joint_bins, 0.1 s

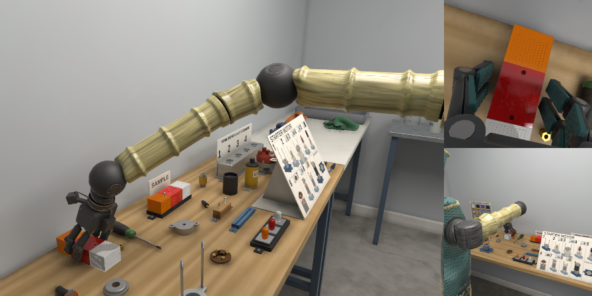R joints 92 4 58 62 81 50 67, 976 96 897, 43 0 -90, 1 -100 0, 79. Torso joints 772. Camera 284 647 1435, 45 -84 -31, -88 -48 3

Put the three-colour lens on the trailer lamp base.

128 128 128 128 128 128 128 120 128
